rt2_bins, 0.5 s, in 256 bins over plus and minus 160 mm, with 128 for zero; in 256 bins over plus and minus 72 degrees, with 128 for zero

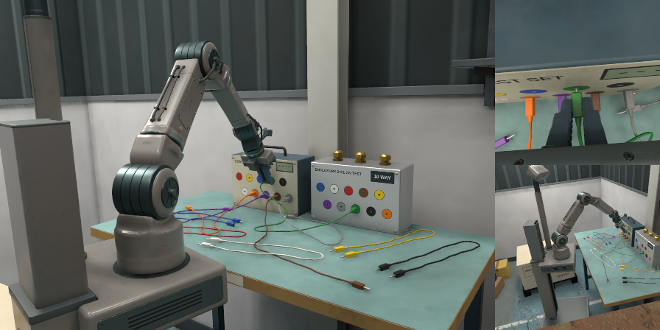R 658 278 127, 49 11 -87, 21 -98 0, 11. Base. Camera -335 -818 450, 63 76 -18, 77 -64 -4

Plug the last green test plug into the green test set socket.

0 142 130 128 128 128 128 255 128 128 128
